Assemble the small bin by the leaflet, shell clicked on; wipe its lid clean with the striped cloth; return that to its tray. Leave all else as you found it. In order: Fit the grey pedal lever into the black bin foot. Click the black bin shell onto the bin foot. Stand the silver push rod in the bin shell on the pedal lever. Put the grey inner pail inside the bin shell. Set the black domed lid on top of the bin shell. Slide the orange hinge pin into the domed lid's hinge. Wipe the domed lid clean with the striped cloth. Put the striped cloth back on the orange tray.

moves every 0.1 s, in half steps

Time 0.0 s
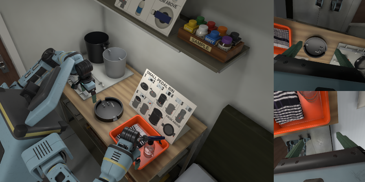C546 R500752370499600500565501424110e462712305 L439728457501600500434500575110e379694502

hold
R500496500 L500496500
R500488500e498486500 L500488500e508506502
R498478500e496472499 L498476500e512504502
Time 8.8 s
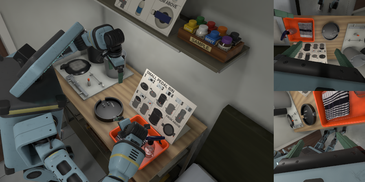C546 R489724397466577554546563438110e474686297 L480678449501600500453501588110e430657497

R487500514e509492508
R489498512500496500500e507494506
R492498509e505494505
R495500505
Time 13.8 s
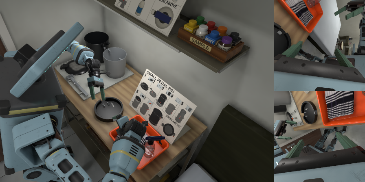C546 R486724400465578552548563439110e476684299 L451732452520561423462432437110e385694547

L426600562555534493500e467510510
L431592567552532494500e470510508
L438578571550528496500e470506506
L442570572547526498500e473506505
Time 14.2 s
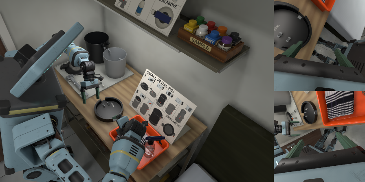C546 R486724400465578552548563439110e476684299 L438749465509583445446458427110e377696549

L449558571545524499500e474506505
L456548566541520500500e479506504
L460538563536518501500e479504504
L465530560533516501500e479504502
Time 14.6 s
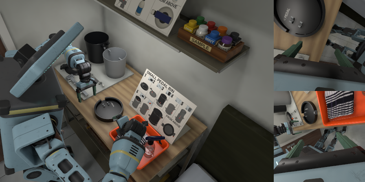C546 R486724400465578552548563439110e476684299 L427761482503597474433483428110e371698550

L469524553530514502500e483504503
L472518547526512501500e485502501
L477512540522510501500e487502501
L483510535518508502500e487502501
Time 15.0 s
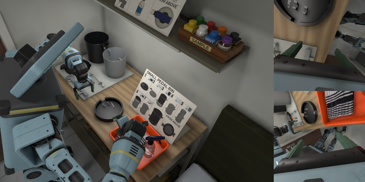C546 R486724400465578552548563439110e476684299 L421764492501600493426496432110e367698551

L487506526516506501500
L490504518512504500500
L493504513
L496500507502500500500
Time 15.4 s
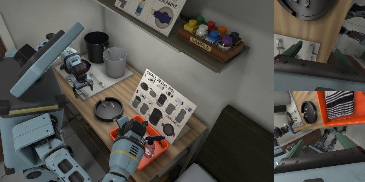C546 R486724400465578552548563439110e476684299 L419765496500600499425500434110e366698551

L500500502502500500500
hold
hold
hold
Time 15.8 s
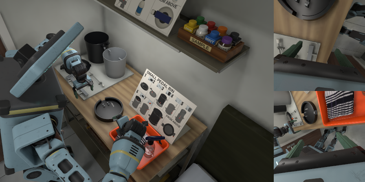C546 R486724400465578552548563439110e476684299 L419765496500600500425500434110e366698551

R498500500500500500460 L490496516500500500460
R500500500500500500460 L478492536500500500460
R500500500500500500460 L466490558500500500460
R500500500500500500460 L458488575500500500464
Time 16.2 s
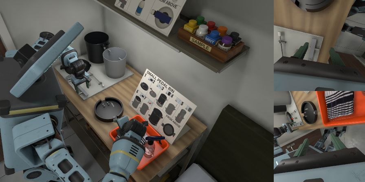C546 R486724400465578552548563439066e476684299 L414763505500600500425500434064e356696552

R498500500500500500460 L454484583
R500500500500500500460 L454484584
R500500500500500500460 L454486583
R500500500500500500470 L458486575
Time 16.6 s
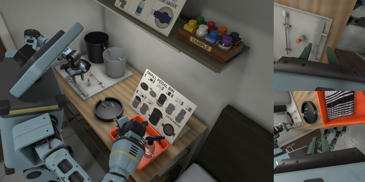C546 R486724400465577552548563439015e476684299 L405760521500600500425500434050e334691549

L470490557
L480494537
L490496520
L496498507
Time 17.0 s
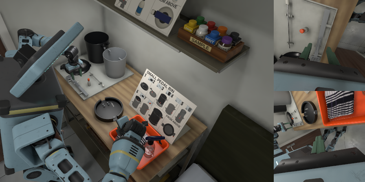C546 R486724400465577552548563439000e476684299 L400758531500600500425499434050e326688546

L500500502
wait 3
L500500500
hold
hold
L498518502
L496540501500502500500
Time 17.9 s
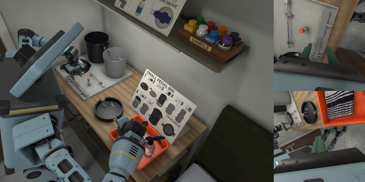C546 R486724399465578552548563439000e476684299 L400760531500600500425500434050e326689546

L494558501
L494570501
L496568499
L498560500
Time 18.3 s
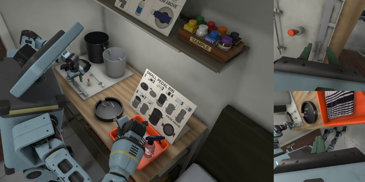C546 R486724400465578552548563439000e476684299 L398774531499600500424499435050e328691547

L500548500
L500536502
L500520500
hold
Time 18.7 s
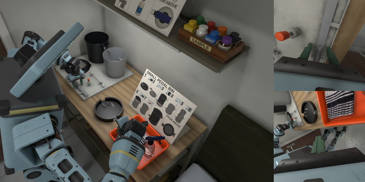C546 R486724400465578552548563439000e476684299 L398782531499600500424499435050e331694548

hold
hold
L500500500500500500460
L500500500500500500460
L500500500500500500460
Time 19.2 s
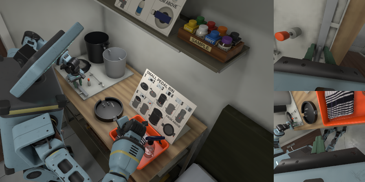C546 R486724400465578552548563439000e476684299 L398782531499600500424499435025e331694548

L500500500500500500467
hold
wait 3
L500476500
L503454496
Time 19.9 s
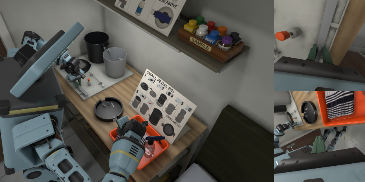C546 R486724400465578552548563439000e476684299 L398780531500600500424500435021e330693547

L521442478500502500500
L542446456500504500500
L562468437500504500500e576512520
L572492427500504502500e606518522
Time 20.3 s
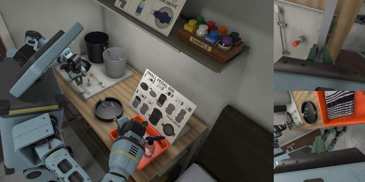C546 R486724400465578552548563439000e476684299 L406770522500600500423500436021e337693549

L577500422500506502500e619522516
L577504424498506500500
L579504424498506500500
L580506427500506500500
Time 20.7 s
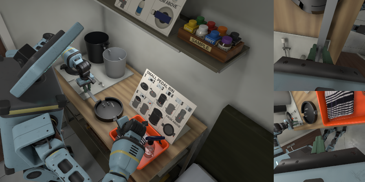C546 R486724400465578552548563439000e476684299 L424771506499600499420499440021e363699551

L584506429500506500500
L587508432500506500500e615518468
L589510437500506500500e608514461
L588510440500506498500e599514455
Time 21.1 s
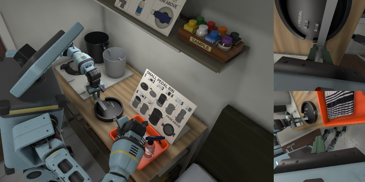C546 R486724400465578552548563439000e476684299 L442772491498600500417499444021e389703544

L587512442498504498500
L584514450498504498500
L565510462500504500500
L544506476
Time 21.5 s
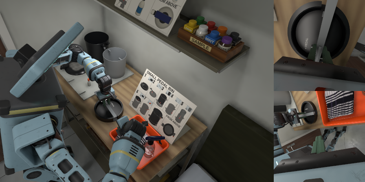C546 R486724400465578552548563439000e476684299 L460775480498600500416499446021e406707533

L523502488500502498500
hold
L502500498
hold
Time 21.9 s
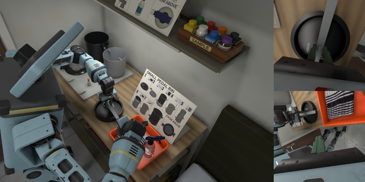C546 R486724400465578552548563439000e476684299 L463775478499600500415499447021e408707531

hold
hold
hold
L495508503
L491516506
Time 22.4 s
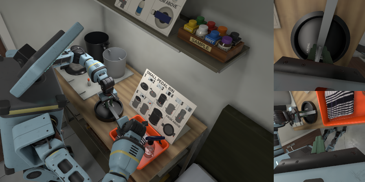C546 R486724400465578552548563439000e476684299 L463776478499600500415499447021e408707531

L491520506
L495520503
L500520502
L500520500
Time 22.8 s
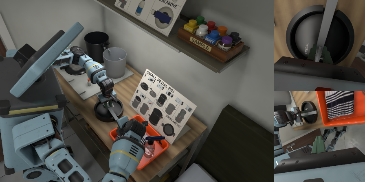C546 R486724400465578552548563439000e476684299 L461780479499600500415499447021e407709531

L500518500
L500516500
L500510500
hold
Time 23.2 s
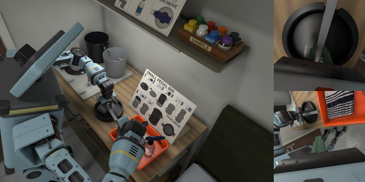C546 R486724399465578552548563439000e476684299 L461784479499600500415499447021e407711531

hold
L500500500500500500513
hold
hold
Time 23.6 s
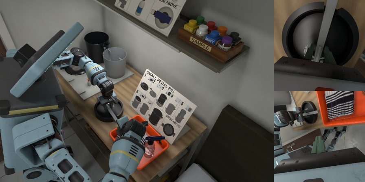C546 R486724400465578552548563439000e476684299 L461784479499600500415499447034e407711531

hold
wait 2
L500478500500500500506
L500452502
L496428507
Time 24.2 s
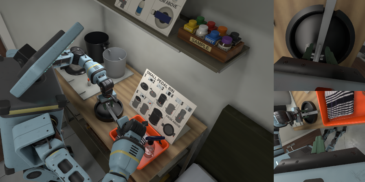C546 R486724400465578552548563439000e476684299 L461779479499600500415499447040e407709532

L492414519
L488412538500498500500
L480420557e462448537
L473436574500498502500
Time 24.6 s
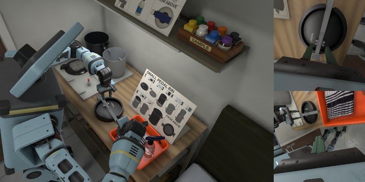C546 R486724399464577552548563439000e476684299 L459761487500600500416500446040e401699538

L470450586500496500500
L469460592500496500500
L468464594
L468464594500496500500
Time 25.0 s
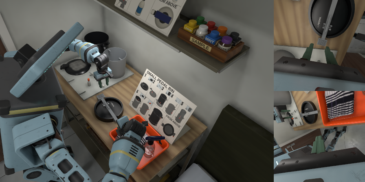C546 R486724400465577552548563439000e476684299 L453752504500600500417499445040e386693547

L468464594
L468466594502496500500
L468466594502496500500
L467466593e443478511
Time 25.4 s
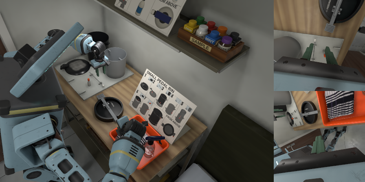C546 R486724400465577552548563439000e476684299 L446744524500600500418500442040e372689551

L468464594500496500500
L468462596
L467464593500496500500
L468466594502496500500
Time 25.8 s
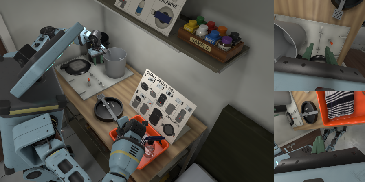C546 R486724400465577552548563439000e476684299 L438735547500600499420499440040e361686552

L468466596502496500500
L468464594
L468464594500496500500
L468466594502496500500e492484498
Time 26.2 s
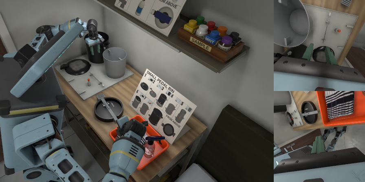C546 R486724400465578552548563439000e476684299 L431727568500600499422499438040e357684552

L468466594502496500500
L469464592
L470470584502496500500
L479476563
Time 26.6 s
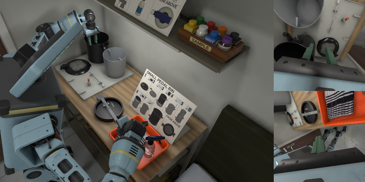C546 R486724400465578552548563439000e476684299 L424720588500600499424499435040e358681552

L488484540
L494492521
L498496510
hold
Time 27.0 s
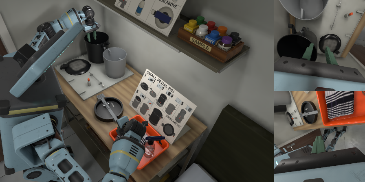C546 R486724400465578552548563439000e476684299 L422718593500600500424500435040e360680552

hold
hold
hold
hold
L487512516
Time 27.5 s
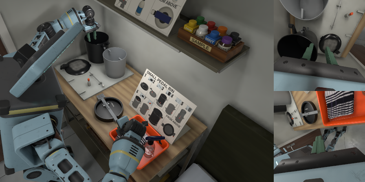C546 R486724400465578552548563439000e476684299 L422718593499600500424500435040e360680552

L469524532500500498500
L453536550
L443544560503498496500
L446556556
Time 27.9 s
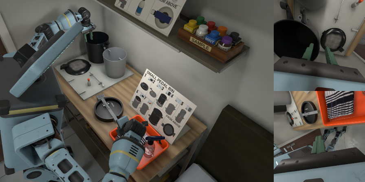C546 R486724400465578552548563439000e476684299 L412727605501600501424502435040e356683552

L456560546
L473562531
L486560518
L494552507
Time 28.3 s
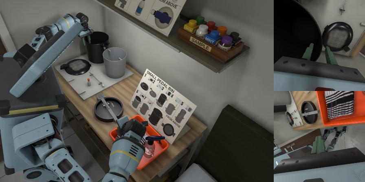C546 R486724400465578552548563439000e476684299 L406740611501600501424501435040e355687552

L498540502
L500522500
L500508500
hold
hold
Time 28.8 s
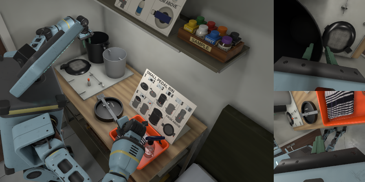C546 R486724400465578552548563439000e476684299 L406744611501600501424502435040e355689552

L500500500500500500460
hold
hold
hold
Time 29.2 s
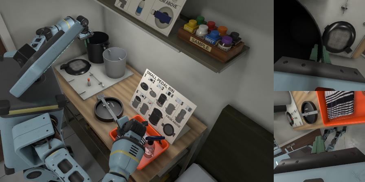C546 R486724400465578552548563439000e476684299 L406744611501600501424502435006e355689552

hold
hold
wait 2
L500476500
L498452498
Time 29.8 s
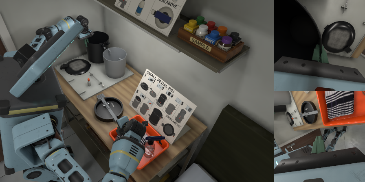C546 R486724400465578552548563439000e476684299 L406743611500600501424501435003e355688552

L496424491
L484412478
L465426454
L447454430
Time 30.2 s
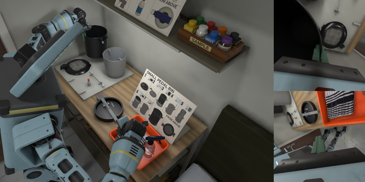C546 R486724400465577552548563439000e476684299 L404728607501600501424501435003e347684551

L435472417
L436480415
L437484411
L443484411
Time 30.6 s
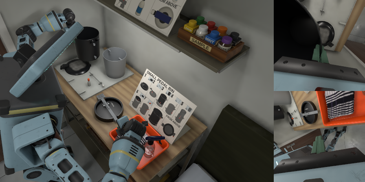C546 R486724400465577552548563439000e476684299 L388722588501600501424501435003e325684546

L450484406500502498500e422508463
L461484400e432512462
L481486396498502498500e451512470
L497486395498504498500e470510479
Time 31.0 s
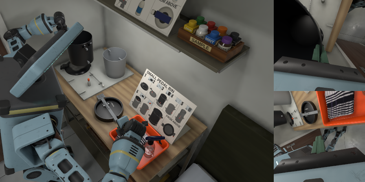C546 R486724400465577552548563439000e476684299 L380719567501600502424502435003e311686538

L517490395500506498500e489504492
L536494397500506498500
L552496405498506498500
L563498411498506498500
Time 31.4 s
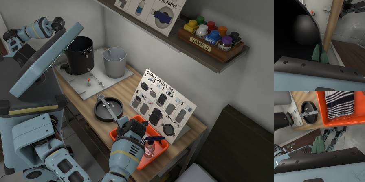C546 R486724400465578552548563439000e476684299 L386717545501600502421502439003e312686539

L571498415500506498500
L572498417500506498500
L572498417498506498500
L570498418498506498500
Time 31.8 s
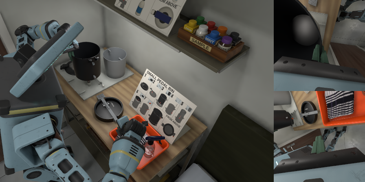C546 R486724400465578552548563439000e476684299 L401717527501600501419502442003e329683547

L572498417500508498500
L570500416500508498500e610476521
L566502416
L564500415500504498500
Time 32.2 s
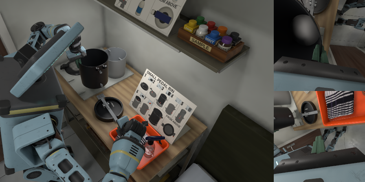C546 R486724400465578552548563439000e476684299 L416718509501600502416502445003e354678552

L561502412
L559506410498504498500
L553508409
L552508407e611484466
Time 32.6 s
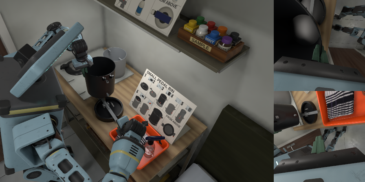C546 R486724400465578552548563439000e476684299 L429719489501600501415501447003e381676548

L550508406e609482455
L548512408e602488450
L541528419e588504451
L532546435e568518457
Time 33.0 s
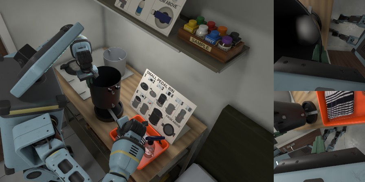C546 R486724399465578552548563439000e476684299 L439723469501600501415502447003e403674537

L520548463e540522476
L507538487
L500524500
hold
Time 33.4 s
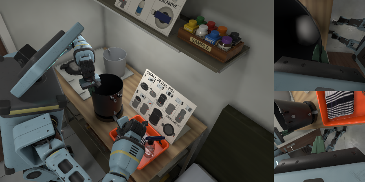C546 R486724400464578552548563439000e476684299 L441732464501600501415501447003e409679534

L502500502
hold
hold
L500498500503500496500
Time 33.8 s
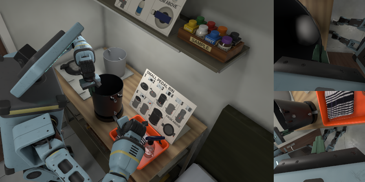C546 R486724400465578552548563439000e476684299 L442732464501600501415502448003e408679534

hold
hold
hold
R502496521496502499500 L502506500
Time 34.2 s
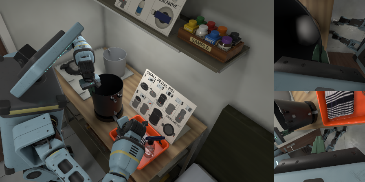C546 R486724400465578552548563439000e476684299 L442732464502600501415503448003e409679534

R505490544491506496500 L504512501503498496500
R508486569487508493500 L504514503
R509482586483508492500 L502514502503500496500
R509480596481510492500e561462602 L500512500
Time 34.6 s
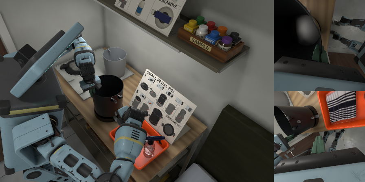C546 R488722410469583547547556432000e486681312 L442735464503600502415504447003e409680534

R510478598481510492500e553456611 L500510500
R510480598481510492500e542458613 L500508500
R508482598481512492500e532460621 L500508500
R504484599481512492500e520458622 L502504500
